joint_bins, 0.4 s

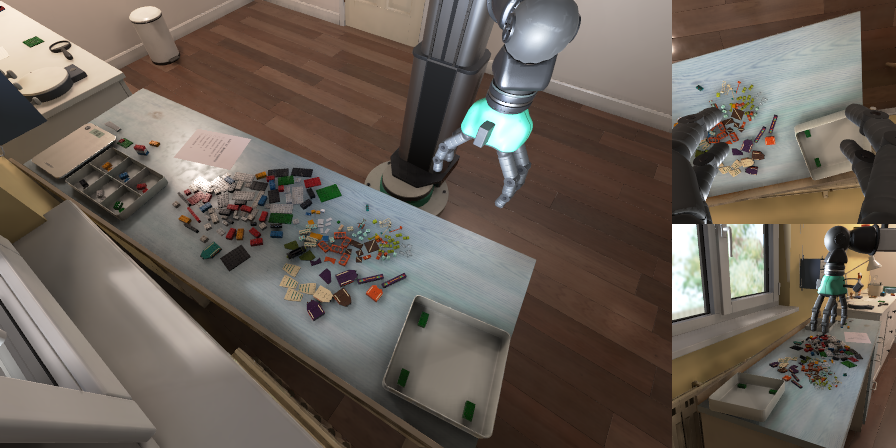R joints -32 129 160 0 -88 -51, 706 413 280, 2 1 -100, 12 99 2, 109, tips 18 -62 147, 18 62 147, -18 62 147, -18 -62 147. Torso joints 946. Camera 1157 475 716, -42 -38 -83, -62 79 -4

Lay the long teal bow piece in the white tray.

140 131 131 130 141 174 170 128 135 128 128 115 128 128 115 128 128 141 128 128
